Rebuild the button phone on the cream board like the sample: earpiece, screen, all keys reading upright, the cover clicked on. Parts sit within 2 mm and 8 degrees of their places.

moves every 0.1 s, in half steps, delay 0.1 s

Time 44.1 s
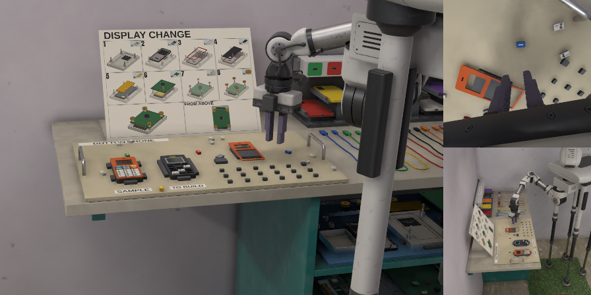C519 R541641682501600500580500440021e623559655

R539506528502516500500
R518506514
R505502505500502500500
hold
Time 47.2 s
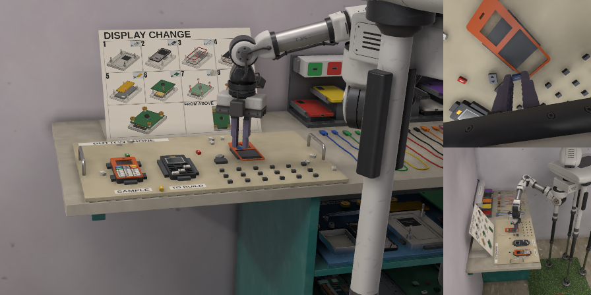C519 R514642671501600501596499473014e602561665

R377500440500448500500
R385504444500452502500
R399508453500458502500
R424512466500468502500
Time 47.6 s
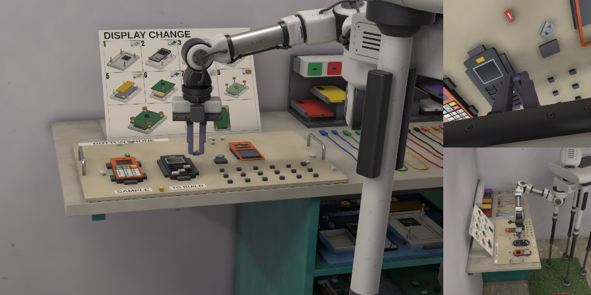C519 R488643659501600501599499510014e576566670

R451512476500480500500
R477508489
R493502497500498500500
hold
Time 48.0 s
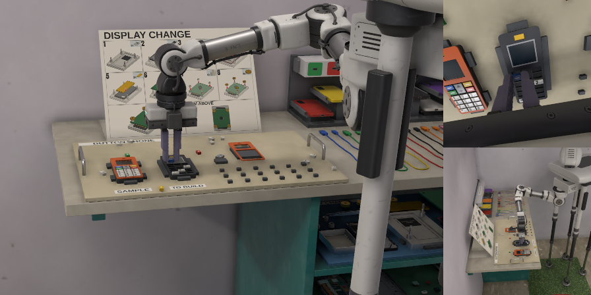C519 R477645653501600501596499527014e564568670

hold
hold
R500506500
R500512500
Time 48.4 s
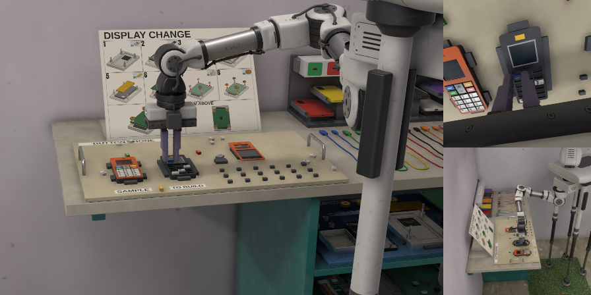C519 R477645653501600501596499527014e564568670

R500514500
R500510500
R500506500
hold
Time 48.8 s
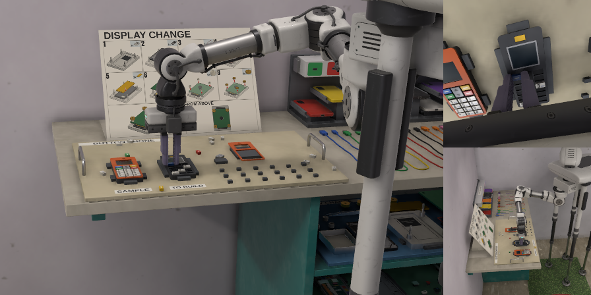C519 R477647653501600501596499527014e563570670

hold
R500500500500500502510
R500500500500500502507
R500500500500500500500
hold
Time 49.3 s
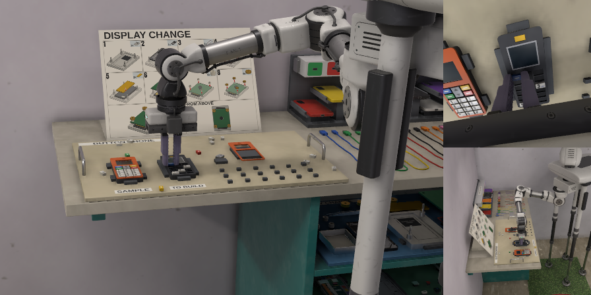C519 R477647653500600501596500527020e564570670

hold
hold
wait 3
R500490500
R504480499500498500500
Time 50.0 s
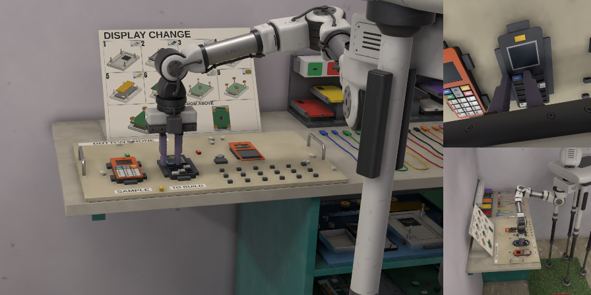C519 R477647653500600501596500527021e564570670

R521474501500492500500
R544476504500484500500
R576480507500470500500
R600486506500460500500
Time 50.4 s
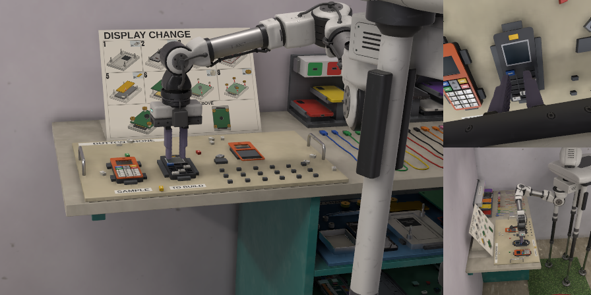C519 R481643654500600501595500532021e569567670

R614494507500454500500
R621498507500452500500
R623500509500452498500
R624500511500452498500
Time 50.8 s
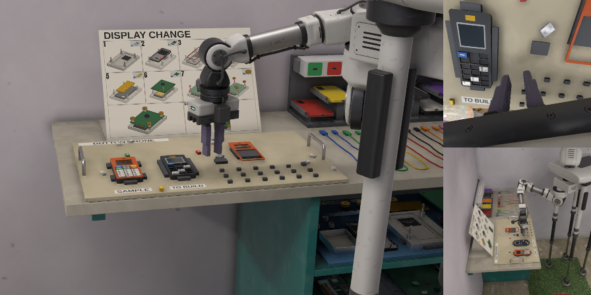C519 R504641655500600501580500560021e592565669

R623500509500450498500
R623500509498450498500e629514444
R623500509498450500500
R623500509500450500500
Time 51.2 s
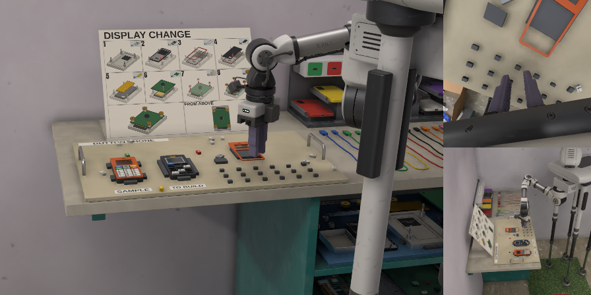C519 R530641657500600501554499584021e619566659

R623500509502450498500
R621502509500452498500
R612504507500454500500
R600506508500460500500
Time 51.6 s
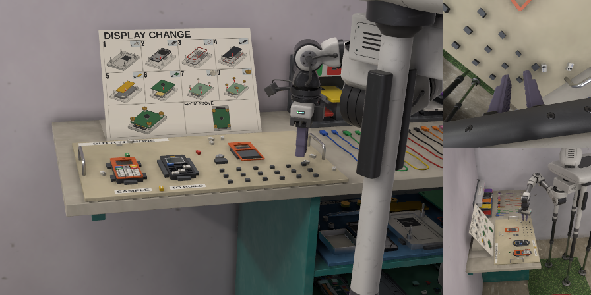C519 R556641659501600501521499598021e644569640

R573506506500470498500
R548508503500480498500
R523506501500490498500
hold
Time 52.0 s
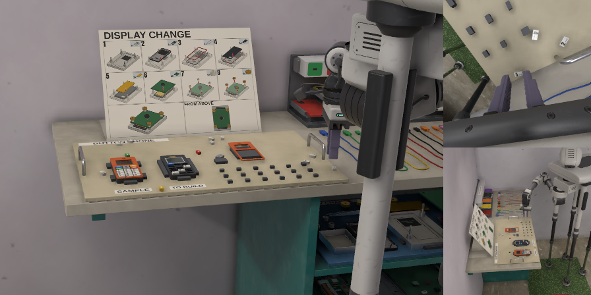C519 R573643660500600500498500600021e655571624

hold
hold
R500512502
R500524502
